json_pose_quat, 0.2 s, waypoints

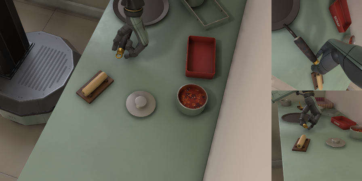R 663 -186 50, -48 -47 -74, 82 8 -57, 19, tips 20 29 149, 20 84 150, 8 52 89, -13 48 80. Camera 1010 -949 1122, -19 49 -85, 93 36 0
{"arm": {"position": [0.663, -0.186, 0.050], "rotation": [0.043, -0.577, -0.733, 0.357], "gripper": 0.019, "thumb": [0.020, 0.029, 0.149], "index": [0.020, 0.084, 0.150], "middle": [0.008, 0.052, 0.089], "ring": [-0.013, 0.048, 0.080]}}

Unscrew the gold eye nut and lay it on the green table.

{"arm": {"position": [0.663, -0.185, 0.049], "rotation": [0.094, -0.549, -0.725, 0.406], "thumb": [0.019, 0.030, 0.149], "index": [0.019, 0.083, 0.150], "middle": [0.008, 0.051, 0.089], "ring": [-0.013, 0.049, 0.079]}}
